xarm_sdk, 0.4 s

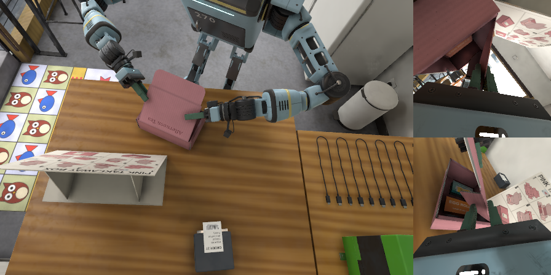R 547 -88 131, 36 87 -33, 64 2 76, 25. L 549 89 132, 39 -86 -33, 64 0 77, 8. Base. Camera 933 274 889, -40 -11 -91, -42 90 8
right.set_servo_cartesian([547.1, -88.2, 130.9, 113.1, -33.8, 143.9])
right.set_gripper_position(197)
left.set_servo_cartesian([548.7, 89.0, 131.7, 112.9, 33.3, 37.5])
left.set_gripper_position(62)
base.move(0.0, 0.0, 0.0)

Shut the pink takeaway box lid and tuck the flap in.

right.set_servo_cartesian([554.6, -136.5, 156.3, 120.8, -34.9, 139.0])
right.set_gripper_position(546)
left.set_servo_cartesian([548.3, 88.3, 130.6, 112.9, 33.6, 37.4])
left.set_gripper_position(3)
base.move(0.2, 0.0, 0.0)
